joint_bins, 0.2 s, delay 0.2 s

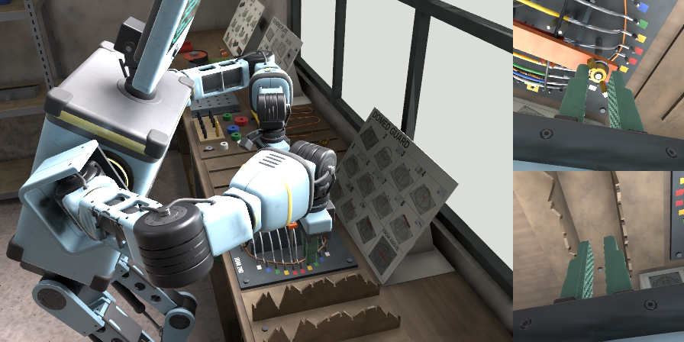R joints 139 49 -106 107 104 -87 39, 485 -245 196, 0 0 -100, -30 95 0, 13. L joints 118 39 -88 125 92 -92 114, 394 133 135, 0 0 -100, -47 88 0, 21. Torso joints 404. Base. Camera 464 -1029 868, -8 85 -52, 100 7 -4

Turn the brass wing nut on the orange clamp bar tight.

128 128 128 128 128 128 128 30 127 128 129 128 128 128 111 47 128 128 128 128
